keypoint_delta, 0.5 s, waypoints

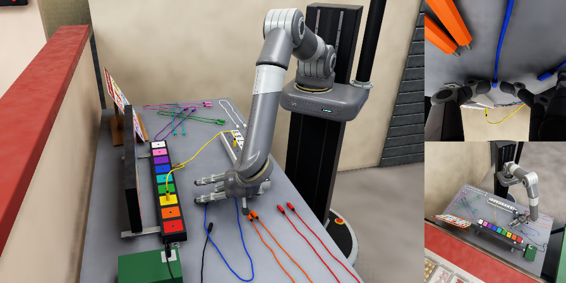R 67 725 951, -13 79 60, -99 -11 -8, 16, tips 0 -20 158, 30 124 157, 0 19 161, -30 125 157. Base. Camera 1535, -1 48 88, 100 1 0

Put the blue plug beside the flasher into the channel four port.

R501502500488498501507500502t500505500i500500500m500494500r500500500 B501500500
